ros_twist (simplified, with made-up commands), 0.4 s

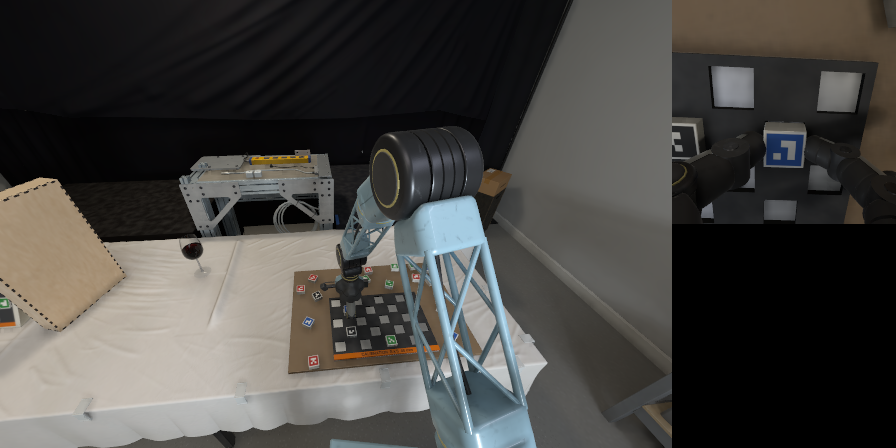R 596 207 789, 1 0 -100, 99 17 1, 28, tips 0 -26 175, 30 98 175, 0 25 177, -30 95 176. Base. Head 5 35. Camera 28 210 1584, 81 6 -58, 8 -100 0

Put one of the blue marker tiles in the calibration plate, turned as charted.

twist: {linear: {x: 0.000, y: 0.000, z: 0.000}, angular: {x: 0.00, y: 0.00, z: 0.00}}
gripper: {position: 0.031}
thumb: {thumb_x: 0.000, thumb_y: -0.035, thumb_z: 0.010}
index: {index_x: 0.000, index_y: 0.000, index_z: 0.000}
middle: {middle_x: 0.000, middle_y: 0.053, middle_z: 0.018}
ring: {ring_x: 0.000, ring_y: 0.000, ring_z: 0.000}
cmd_vel: {linear: {x: 0.000, y: 0.000}, angular: {z: 0.000}}
head: {pan: 0.00, tilt: 0.00}
